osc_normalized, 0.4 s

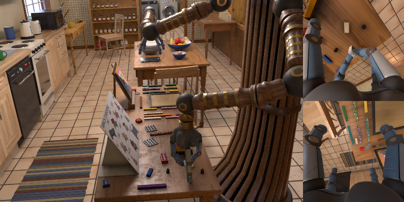R 259 -852 1074, 0 0 -100, 98 18 0, 195, tips 0 -110 179, 109 0 179, 0 109 179, -109 0 179. L 608 271 843, 0 0 -100, -92 39 0, 10, tips 0 15 179, 124 0 174, 0 -15 178, -121 0 175. Base. Camera 1150 1199 1598, -36 -85 -39, -91 41 -4

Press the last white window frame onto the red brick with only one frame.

[0.000, 0.000, 0.000, 0.000, 0.000, 0.000, -1.00, 0.000, 0.000, 0.000, 0.000, 0.000, 0.000, 0.000, 0.000, 0.000, 0.000, 0.000, 0.000, 0.003, -0.002, 0.065, 0.000, 0.000, 0.000, 1.00, 0.000, 0.000, 0.000, -0.026, 0.000, 0.016, 0.000, 0.000, 0.000, 0.012, 0.000, 0.007, 0.000, 0.000, 0.000]
